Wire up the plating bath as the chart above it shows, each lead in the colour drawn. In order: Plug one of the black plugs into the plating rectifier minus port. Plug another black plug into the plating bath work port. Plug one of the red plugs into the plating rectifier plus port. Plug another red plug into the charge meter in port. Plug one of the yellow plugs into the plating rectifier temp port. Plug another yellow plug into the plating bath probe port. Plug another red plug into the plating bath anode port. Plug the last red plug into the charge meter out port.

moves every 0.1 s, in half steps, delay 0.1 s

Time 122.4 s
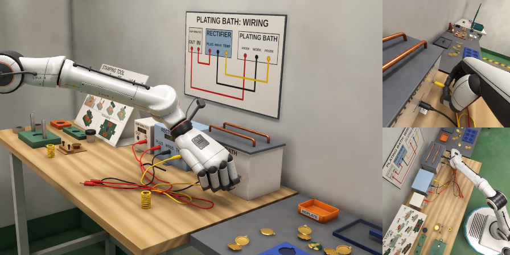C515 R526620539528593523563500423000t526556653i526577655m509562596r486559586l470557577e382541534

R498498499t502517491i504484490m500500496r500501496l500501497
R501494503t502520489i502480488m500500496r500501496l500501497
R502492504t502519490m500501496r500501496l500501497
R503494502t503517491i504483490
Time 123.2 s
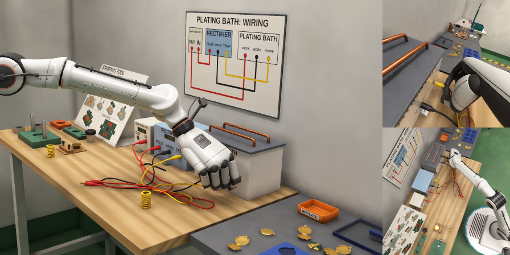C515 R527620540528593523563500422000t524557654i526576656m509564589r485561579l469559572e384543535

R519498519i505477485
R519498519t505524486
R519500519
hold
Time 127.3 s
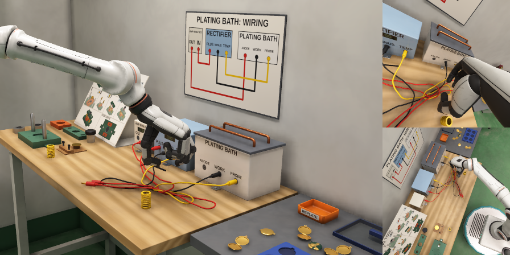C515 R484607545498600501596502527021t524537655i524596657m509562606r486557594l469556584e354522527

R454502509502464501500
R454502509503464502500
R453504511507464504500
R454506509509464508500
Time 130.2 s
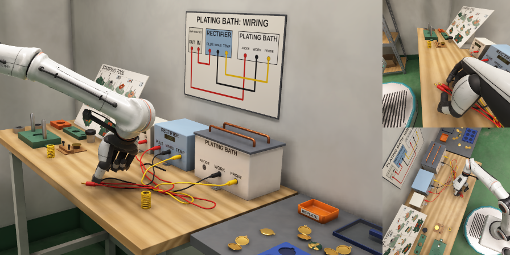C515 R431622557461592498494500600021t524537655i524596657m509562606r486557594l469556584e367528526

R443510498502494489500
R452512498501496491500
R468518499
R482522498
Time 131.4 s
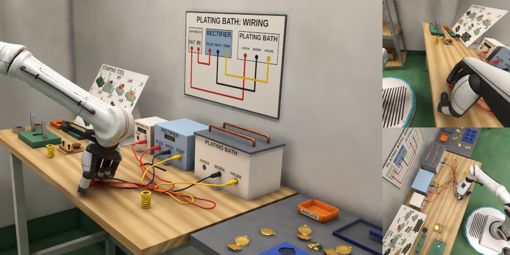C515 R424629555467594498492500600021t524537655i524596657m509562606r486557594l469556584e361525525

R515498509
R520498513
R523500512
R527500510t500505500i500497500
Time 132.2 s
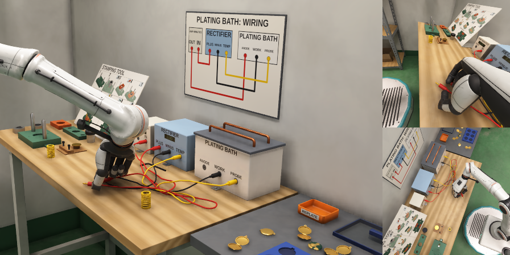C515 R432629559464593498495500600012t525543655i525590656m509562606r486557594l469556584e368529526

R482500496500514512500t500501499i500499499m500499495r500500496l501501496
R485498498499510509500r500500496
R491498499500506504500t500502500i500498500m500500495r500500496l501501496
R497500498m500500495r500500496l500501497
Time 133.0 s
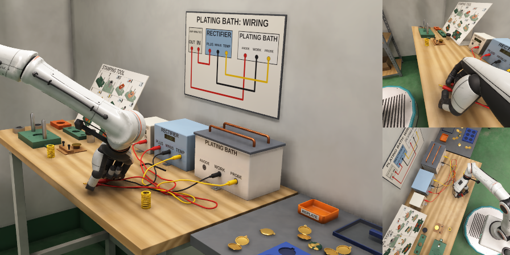C515 R429629559458591501503500600009t525545654i525588656m509562598r486557586l470557578e367528525

Ri499502502m500500503l501497505
Rm500500502r500500503l500500503
Rr500500504l500501503
Rr500500504
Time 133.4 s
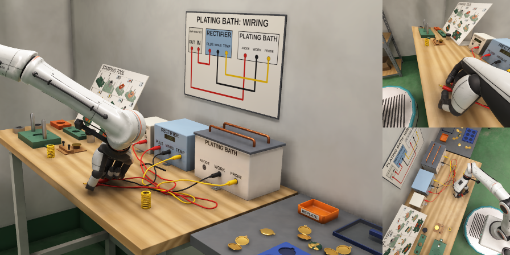C515 R429629559458591502503500600011t524543655i525590657m509561605r486557592l470554584e367528525

Rr499500504l500501501
hold
Ri500501500
hold
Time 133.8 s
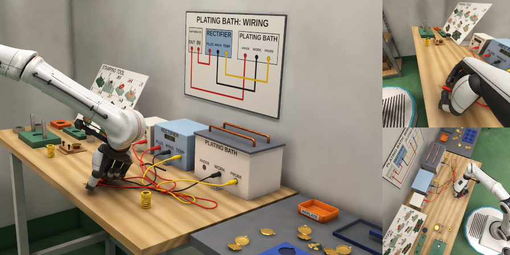C515 R429629559458591502503500600011t524543655i525590657m509561605r485557595l469555585e367528525

Rr500501501l501500500
Ri499500500
Rr500501500
R498498499l501500499
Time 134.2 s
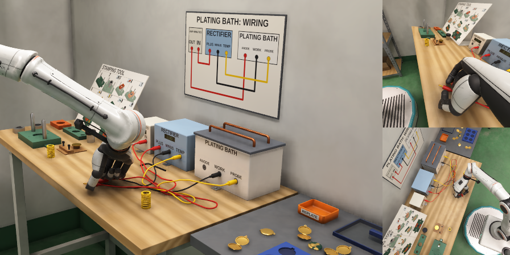C515 R429629559458591502503500600011t524543655i525590657m509561605r486557595l470555585e367528525

R500496496
R504496490r501500499
R505502489t500505500i501495500r500500499
R502510492l499500500
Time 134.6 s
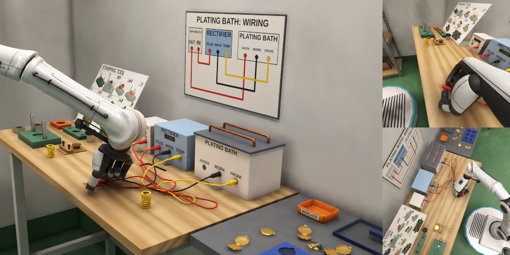C515 R430628557458591502503500600010t525544655i525589657m509561605r486557595l470555584e368529525

R499514497i501495500
Rt500503500i500496501
Ri500496501l501500500
Rt500503500i500496501
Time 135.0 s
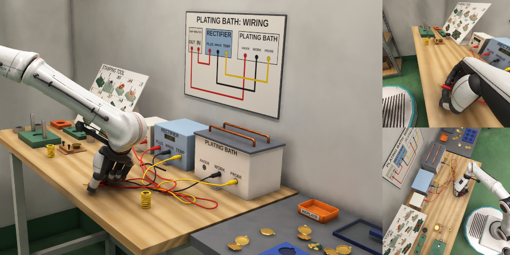C515 R430629557458591502503499600001t524549655i526582656m509561605r486557594l469556584e368529525

R498504499t500504500i499502501
Rt500504500
R497502498t500502498i500497499
Rt501510494i502488495m500500496r500500497l500500498
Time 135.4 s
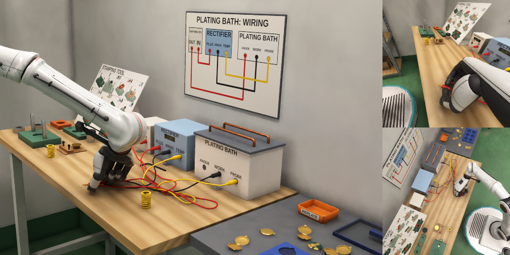C515 R430629557458591502503499600000t524553655i526581656m509561606r486557594l470556584e368529525

Rt502514492i503484492m500499495r500500496l501500496
Rt502513494i503487494m500500495r500500496
Rt502514493i503486493m500500495r500500496l501501496
Ri502485492m500500496r500500496l501501497
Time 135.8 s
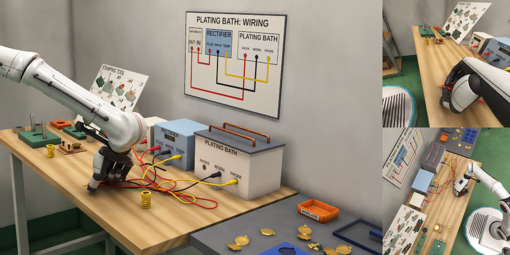C515 R430630556458591502503500600000t525552654i528579656m509561599r486557589l470556580e368529525

Rt502516492m500500496r500501496l500501497
Ri501484491m500501497r500501496l500501497
hold
Rt502517491i503483491m500501498r500501497l500501498
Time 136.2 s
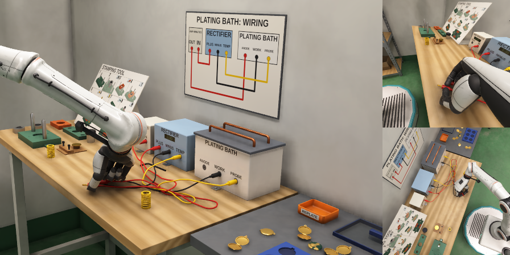C515 R430630557458591502503500600000t525552654i526578656m509562595r486558585l469558576e368529525

hold
Rt502519490i501482489m500501498r499502498
hold
Rt505520490m500500498
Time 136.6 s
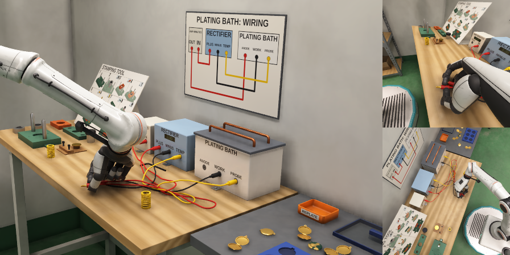C515 R430629556458591501503500600000t522553654i531579657m509563593r485560582l469558575e368529525

Ri499480487m500500499r500501499l501500499
Rt505521489i500479486m500500499
hold
Rt505522488i504478486m500500499r500501499l500501499
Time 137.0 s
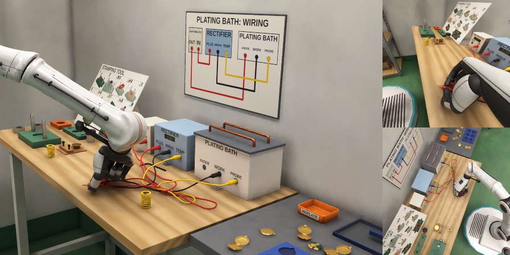C515 R430629557458591502503500600000t522553654i526579657m509563592r486560582l470558574e368529525

hold
Rt506523487i504477485r500501499
hold
Rt506525486i505476484m500501499r500500499
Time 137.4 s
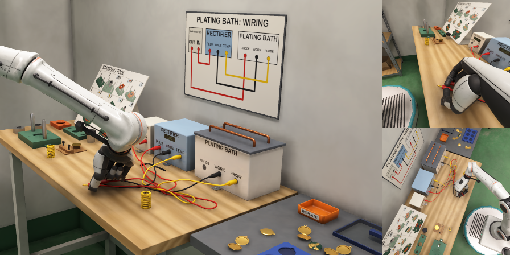C515 R430629557458591502503500600000t522553654i527579657m509563591r486561581l469559573e368529525

hold
hold
hold
hold
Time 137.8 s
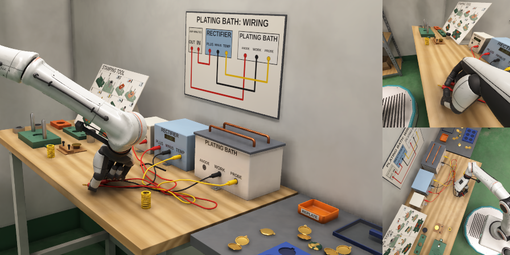C515 R430629557458591502503500600000t522553654i526578657m509564590r486561580l469559573e368529525

hold
hold
hold
hold
hold
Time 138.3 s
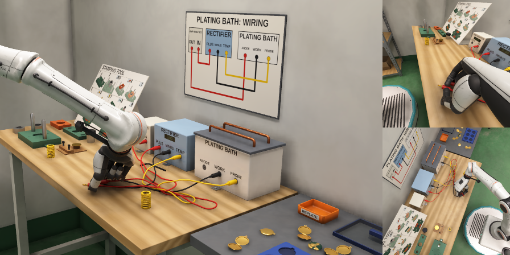C515 R430629557458591502503500600000t522553654i526578656m509564590r486561580l469559573e368529525

hold
R500496500500502500500
R501488498500506500500
R504474500498512499500t506523487i505478486m500500499r499501498l500500499
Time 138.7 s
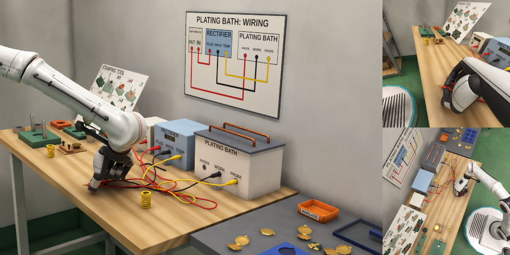C515 R430629557458591502504500600000t522553654i526578657m509564590r486561580l469559573e367529525

R507464500498520496500t505519490i504481489m500501497l500501498
R513460498499526494500t504515493i503485492m500501497r500501497l500501498
R517462499498532492500t504513494i503487493
R522466499496534491500t504516492i503485491m500500501r500501500l501500500
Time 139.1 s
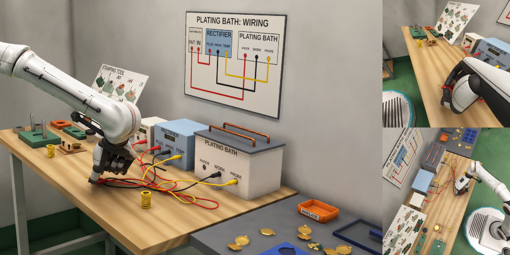C515 R433622557461592508520501598000t522553655i526578657m509565587r486562578l468560571e360524524

R523468500496534491500t504518491i503483490m500499501r500500501
R528472501496534488500t505521489i504480488l501499501
R531476500494534487500t506523487i505478486m500499501
R532478501493534489500t506525486i505476485m500500501
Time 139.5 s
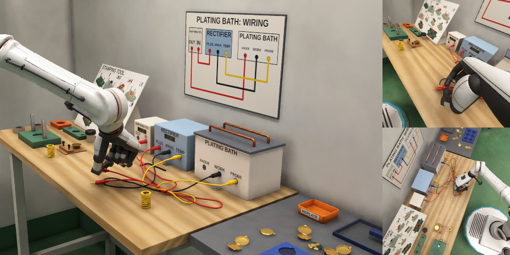C515 R440616557470595513545501589000t522553655i526578657m509564588r486561579l469560571e350520524

R531482503493534489500
R534484502493536489500i505477485
R534486502492536490500
R533486504491534492500
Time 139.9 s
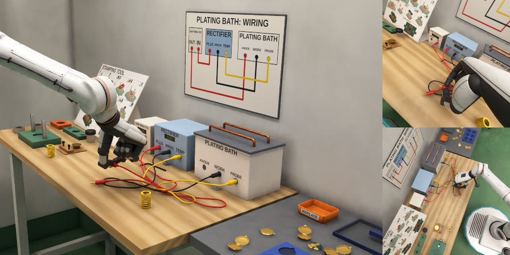C515 R448612558480597515567502574000t523553655i526578657m509564589r486561579l469559572e343518525

R535488505491534492500
R536488503491536492500
R537490504493536493500
R537492504494534494500
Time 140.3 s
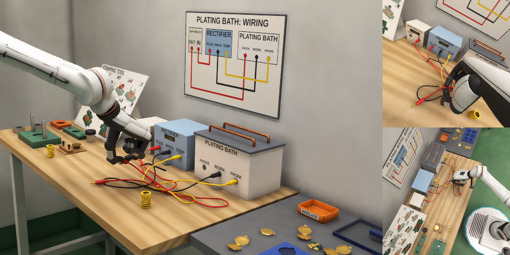C515 R456610558488598513584503554000t522552655i526578657m509564589r486561579l469559572e340517527

R539492505494534494500
R538494502495536497500
R537494504497536498500
R539496505499536497500
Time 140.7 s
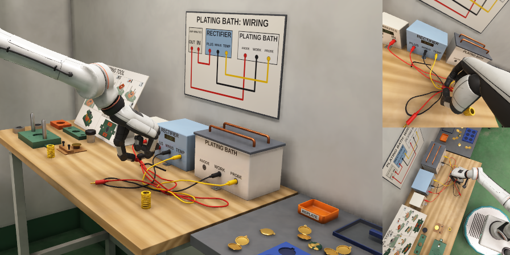C515 R465609559493599513596503529000t523552655i526578657m509564589r486561579l469559572e341517528

R539496505501536498500
R539500505501536498500
R539500505501534498500
R538500507504536498500
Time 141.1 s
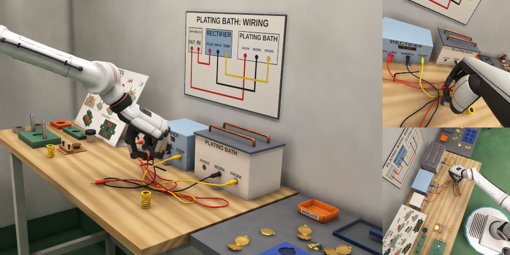C515 R474608560497599516600502502000t523552655i526578657m509564589r486561579l469559572e345518530

R536502506507536497500
R536502503507534497500
R536504503508534495500
R535506505508534495500
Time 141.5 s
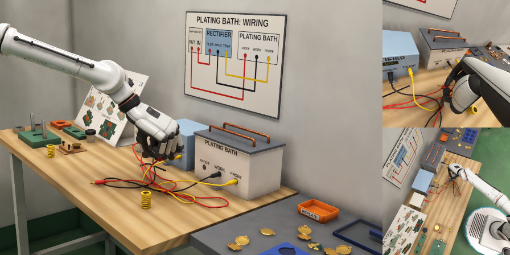C515 R483608561503598521597502476000t523552655i526578657m509564589r486561579l469559572e350520532

R536508506508534495500
R535508505508534495500
R535510505507534493500
R532514505507536493500
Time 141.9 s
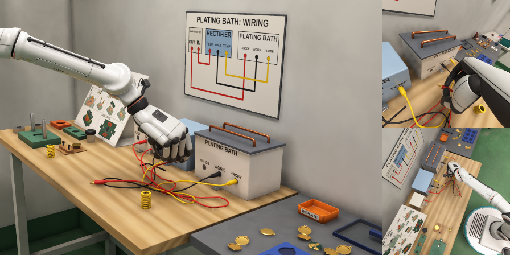C515 R492610563513596526587502451000t523552655i526578657m509564589r486561579l469559572e356523535

R531516507507536493500
R528520508504534493500
R527524510504532493500
R524526507503530495500
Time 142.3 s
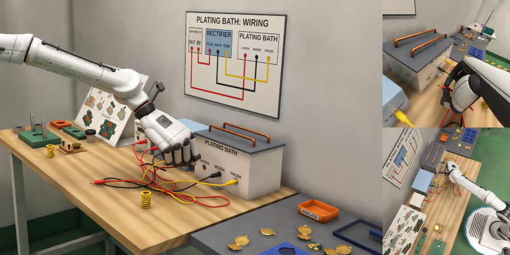C515 R499614564524594526572500430000t522552655i526578657m509564589r486561579l469559572e363527540

R516524508502522497500
R509516505499514497500
R503510502
R500504500500502500500
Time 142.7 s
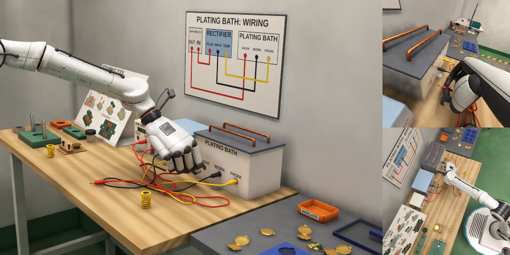C515 R503619566530593523561500420000t523552655i526578657m509564589r486561579l469559572e367530543

Rt505524486i504478486
Rt504520489i503482489m500500498r499501499l500501499
Rt503516492i502486492m500501497r499501498
Rt503513494i500489494m500501498
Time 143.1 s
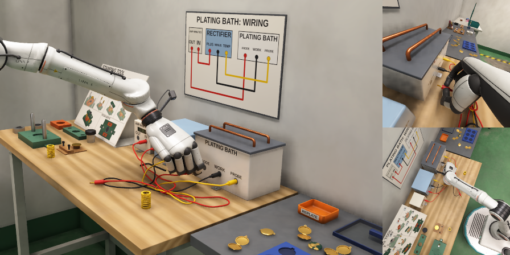C515 R503620566530593523560500420000t523553655i528578657m509564588r486562578l468560571e367530543

Rm500500501r499500500l501500500
Rr500500501l501499501
R505496503
R514494508498496503500
